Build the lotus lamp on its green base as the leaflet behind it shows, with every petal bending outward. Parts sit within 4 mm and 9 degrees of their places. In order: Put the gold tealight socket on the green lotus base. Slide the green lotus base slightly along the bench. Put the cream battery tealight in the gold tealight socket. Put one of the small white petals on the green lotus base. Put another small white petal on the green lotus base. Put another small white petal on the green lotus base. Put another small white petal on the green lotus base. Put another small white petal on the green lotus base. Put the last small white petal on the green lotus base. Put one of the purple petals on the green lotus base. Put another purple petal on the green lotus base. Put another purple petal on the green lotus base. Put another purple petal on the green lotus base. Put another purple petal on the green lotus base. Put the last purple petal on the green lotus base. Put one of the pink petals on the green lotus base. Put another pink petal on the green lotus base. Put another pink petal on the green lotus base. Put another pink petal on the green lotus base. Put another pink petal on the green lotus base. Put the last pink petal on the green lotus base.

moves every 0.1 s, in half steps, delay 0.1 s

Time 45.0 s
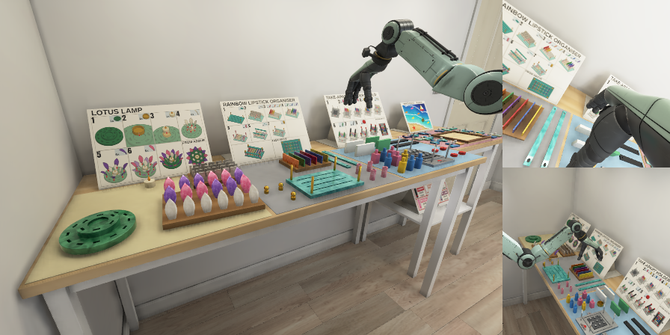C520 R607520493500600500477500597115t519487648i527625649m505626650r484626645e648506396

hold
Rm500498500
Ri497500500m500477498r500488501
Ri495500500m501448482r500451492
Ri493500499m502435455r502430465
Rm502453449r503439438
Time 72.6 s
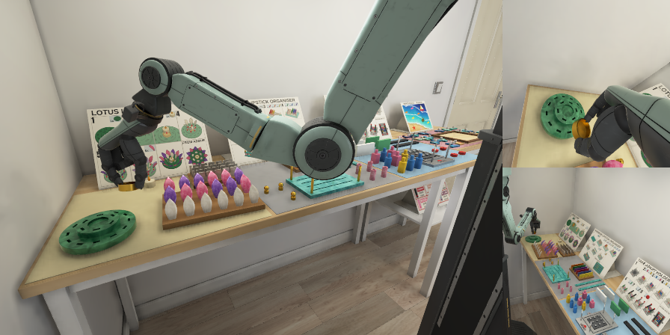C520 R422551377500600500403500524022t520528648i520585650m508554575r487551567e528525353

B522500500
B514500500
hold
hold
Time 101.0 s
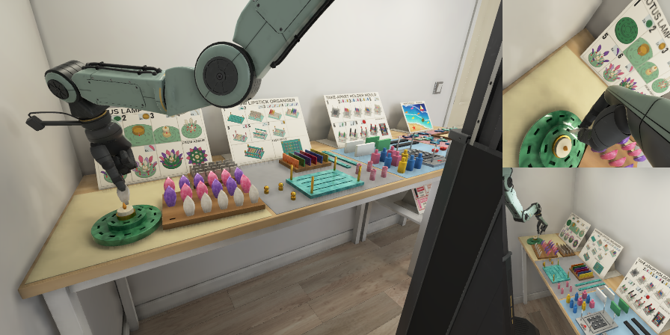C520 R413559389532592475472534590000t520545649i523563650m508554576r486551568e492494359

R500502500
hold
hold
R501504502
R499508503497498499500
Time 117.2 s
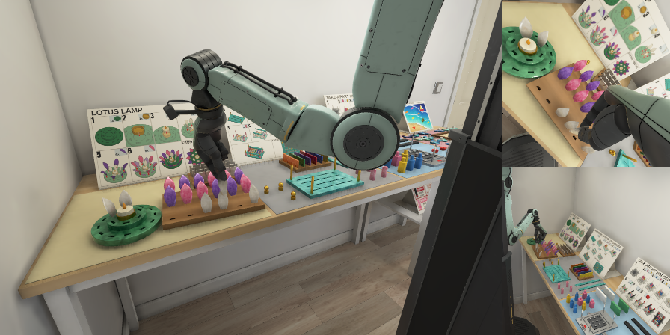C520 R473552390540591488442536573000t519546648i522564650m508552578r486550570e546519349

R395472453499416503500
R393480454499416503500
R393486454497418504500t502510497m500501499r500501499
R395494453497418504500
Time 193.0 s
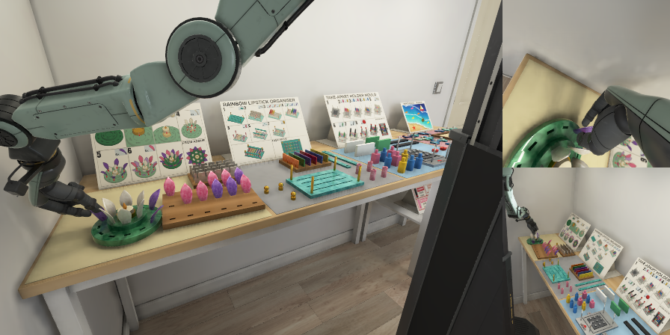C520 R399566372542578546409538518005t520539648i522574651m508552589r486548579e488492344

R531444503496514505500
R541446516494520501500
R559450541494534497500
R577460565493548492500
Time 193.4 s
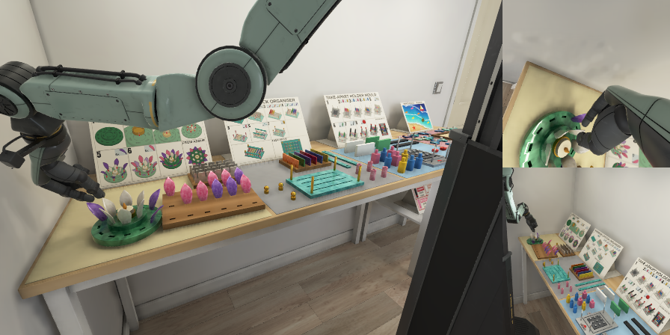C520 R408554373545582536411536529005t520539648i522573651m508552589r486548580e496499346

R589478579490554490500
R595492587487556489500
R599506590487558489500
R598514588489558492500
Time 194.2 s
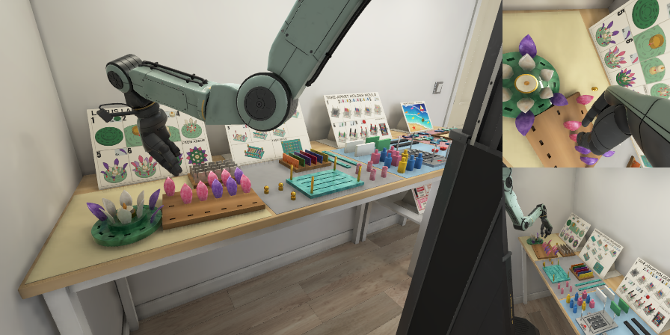C520 R451555406555580475461551576005t520539648i522573651m508552589r486548580e514507366

R579534553495540503500
R560534531496528502500
R539528513500516500500
R522522502502508499500
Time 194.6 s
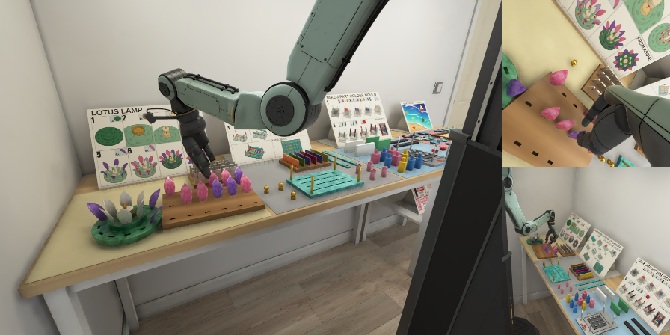C520 R467563415544579457482554582005t520539648i522573651m508552589r486548580e522510368

R511512499
hold
hold
hold
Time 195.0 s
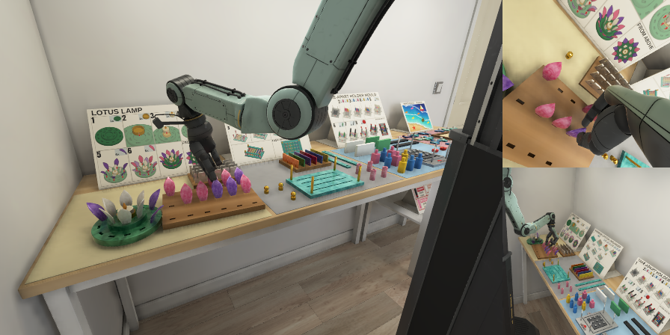C520 R469565415543579457484554583005t520539648i522573651m508552589r486548580e523511368

R506510494
R512520489
R513524486
R511522487t500501500i500497499
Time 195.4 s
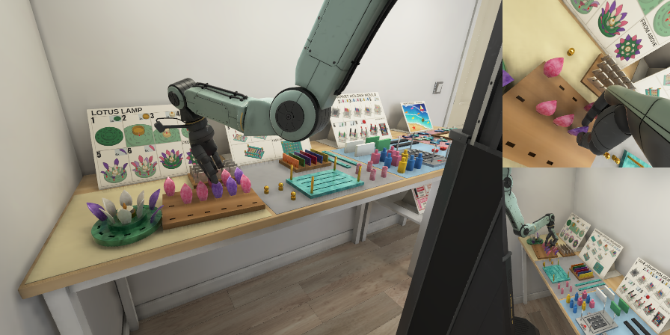C520 R471568413543579457484554583005t520539648i522573651m508552589r486548580e526512366

Rt500504500i500494500
R502502499
Rt500504500i500495500
Rt500504500i501494500
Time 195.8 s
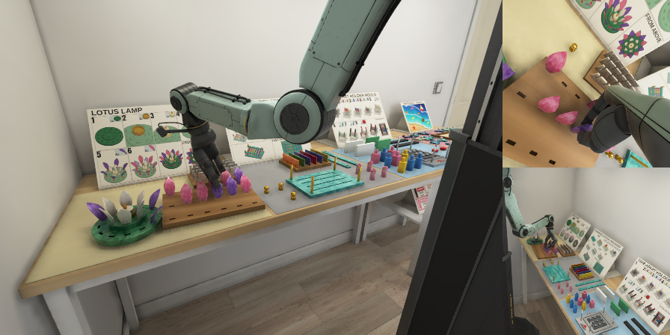C520 R472570412543579457484554583000t520543648i522568651m508552589r486548580e527512365

Ri501494500
Rt500499500i501497499
Rt500503499i501495498r500500499
Rt501508497i501493497m500500497r500500497
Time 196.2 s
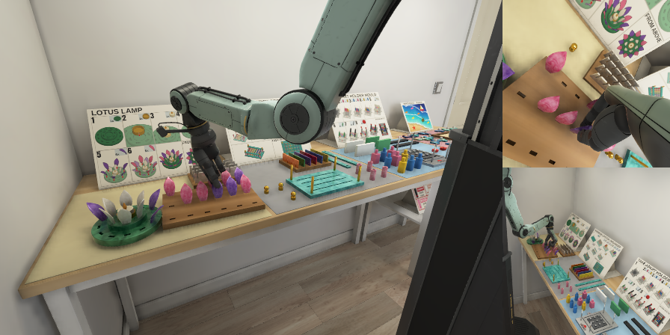C520 R472570412543579457484554583000t520543649i522564650m508552589r486548579e527512365

Rt501512496i501491496m500500496r500500496
R500498500i501491497
R500486500t501510497m500500496r500500497
R499472498500498500500m500500496r500500497
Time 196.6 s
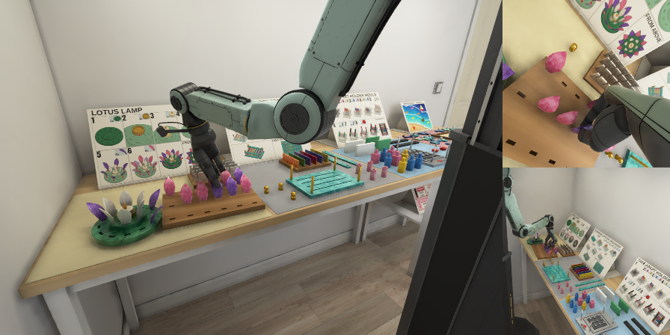C520 R472569412543579457484554583000t519545648i522564650m508552585r487548575e527512365

R491462491500492500500m500500496r500500497
R477458483501482502500m500500496r500501497
R456458465501462502500m500500496r500501497
R438458445499446503500
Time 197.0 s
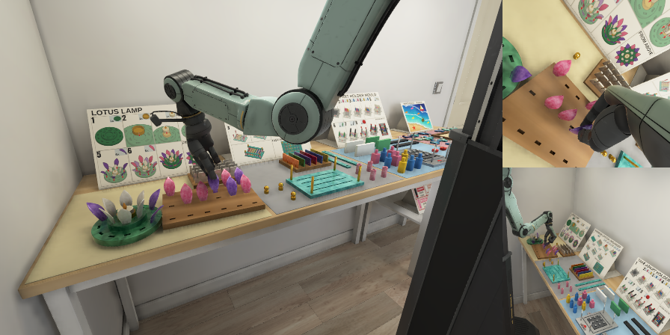C520 R467560408549580465470553579000t519545648i522564650m508553579r486549571e524512364

R425458429499436503500m500501497r500501497
R420460420498432501500
R421464413497432499500
R422466410496432500500m500501499r500502499
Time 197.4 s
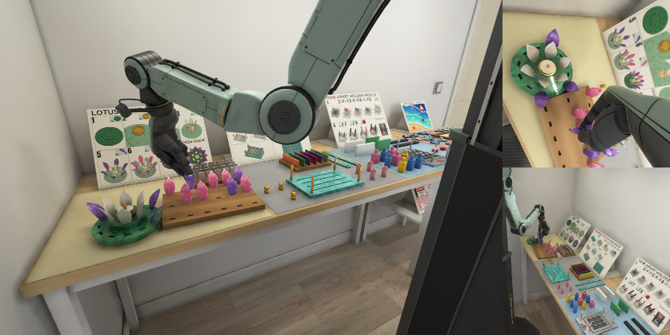C520 R450551392559580493434553553000t519545648i522564650m508554577r486550569e516510358

R424472410496430500500
R425478409497430499500
R426486406497430499500
R424494407496426502500
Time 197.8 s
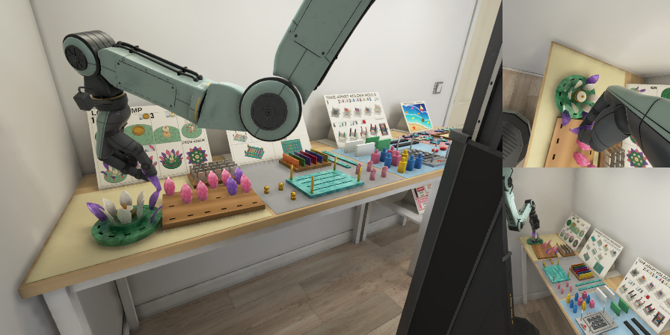C520 R432546373555580525417555510000t519545648i522564650m508554576r486552568e507506350

R425510416497424504500
R428524426498424505500
R432540446500424504500
R440554469500430504500
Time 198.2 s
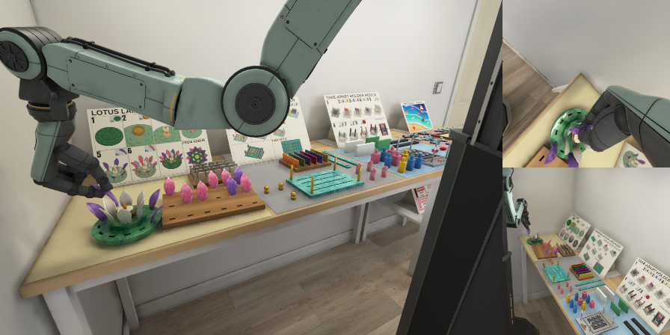C520 R415550358531580552425554462000t519545648i522564650m508554576r486552568e501502344

R452558492498446505500
R467554506500460504500
R482542510499476503500
R492532507499488503500
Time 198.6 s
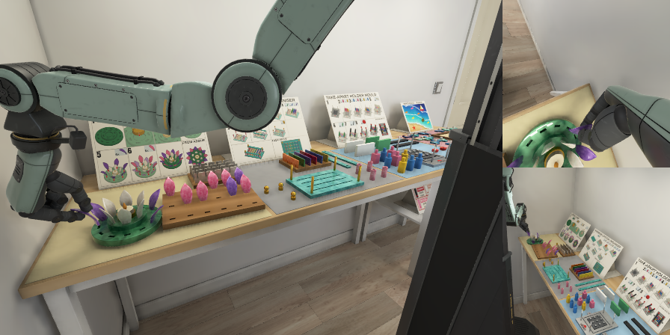C520 R406562357512580559440554440000t519545648i522564650m508554576r486552568e499501344

R496518505
hold
R501500502498500501500t503509497
hold
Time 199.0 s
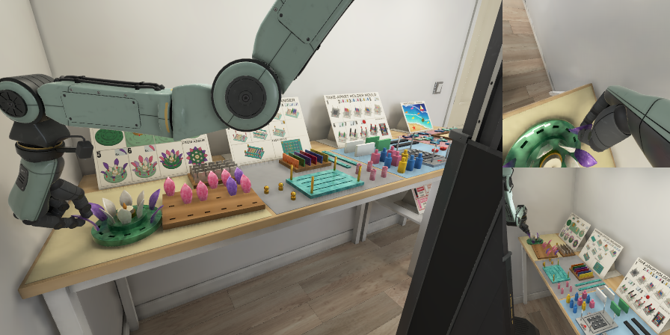C520 R405564358510580559441553439000t520545648i522564650m508554576r486552568e499501344

R501502502
R501504502
R501506502498502501500
R502506504
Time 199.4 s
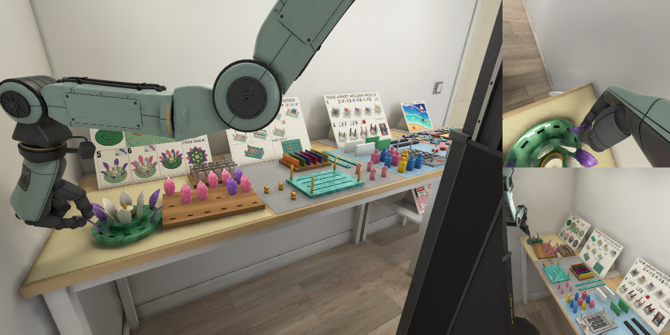C520 R406565358510580559441552439000t520545648i522564650m508554576r486552568e500501345

R503506505499502503500
R502506504499504503500
R502506504
R501508502
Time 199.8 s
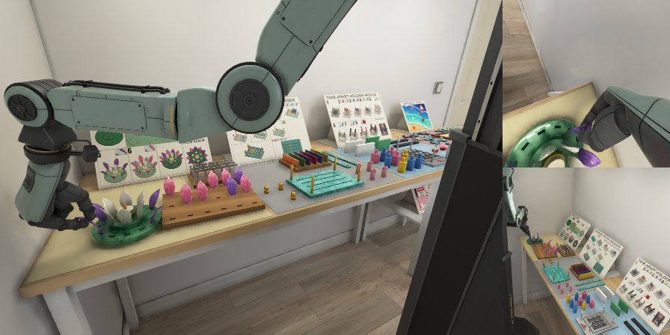C520 R406566359510581558439551440000t520545648i522564650m508554576r486552568e501502345

R500510500
R500510500
R500510500
R502510499
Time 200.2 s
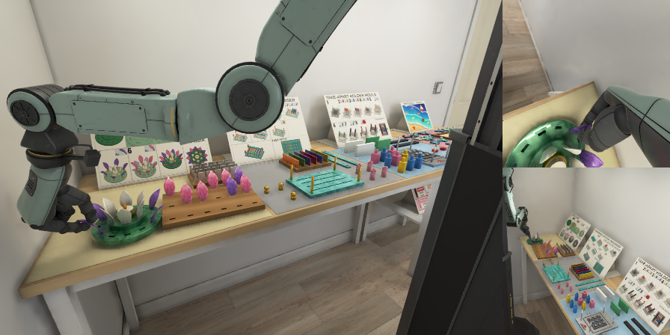C520 R406568359511581558439551440000t520545648i522564650m508554576r486552568e500502345

R500510500
hold
hold
hold
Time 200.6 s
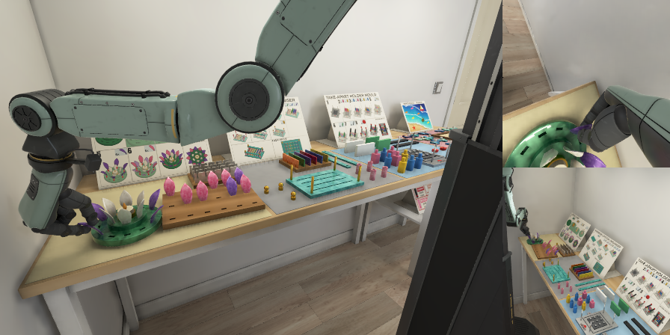C520 R406570359510581558439551440000t520545648i522564650m508554576r486552568e500502345

Rt501505499i501495499
Rt500501500i500499500
Rt500499500i500501500
hold
Rt501499499i500501499
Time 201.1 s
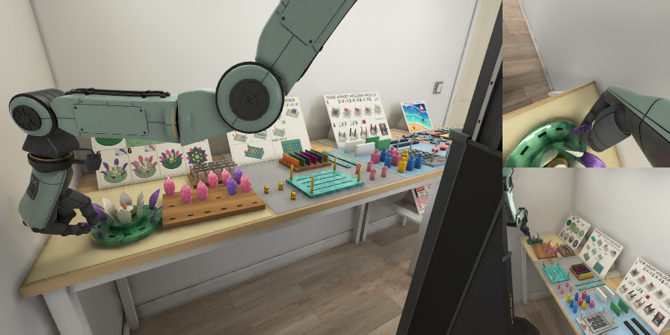C520 R406570359510581558439551440000t520543648i522565651m508554576r486552568e500502345

Ri500501500
Rt500495500i499506500m500500501r500500501
Rt500494501i499508500m500501504r500498505
Rt499496501i499506500m500498508r500497508
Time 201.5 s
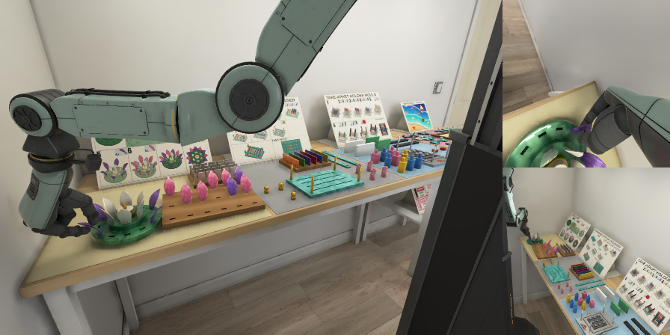C520 R406570359510581558439551440002t520541648i522568650m508554576r486552568e500502345

Rm500498509r500497508
R500494496t500501500m500498507r500499506
R500482487t500502500m500500503r500500504
R503472480498502501500m500500503
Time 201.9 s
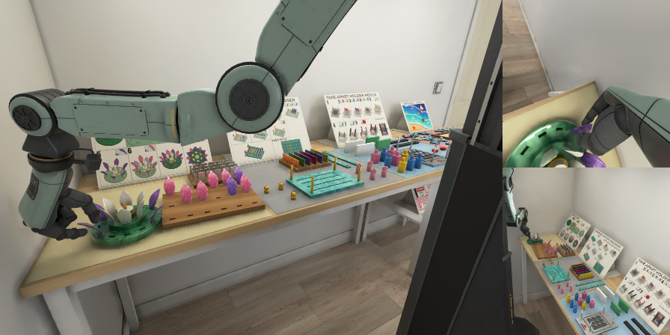C520 R406569359510581558439551440006t520538649i521573650m508552586r487549578e501502345

R511466478498508501500m500500503
R532462483500520500500
R560458493498534501500
R580460518499550503500
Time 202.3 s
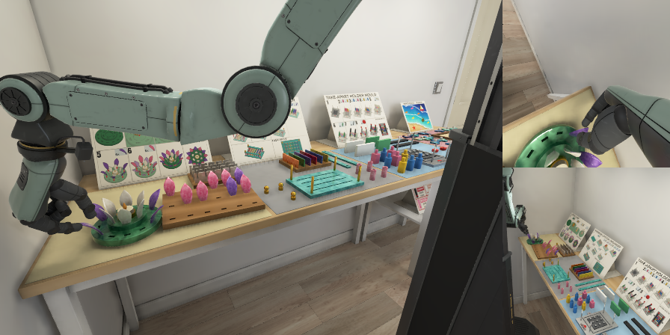C520 R411561354516582555432550446004t520540649i521573650m508552589r486549579e507506343

R588464548502566499500
R586472574501576497500
R581482590500578496500
R576490598501578493500
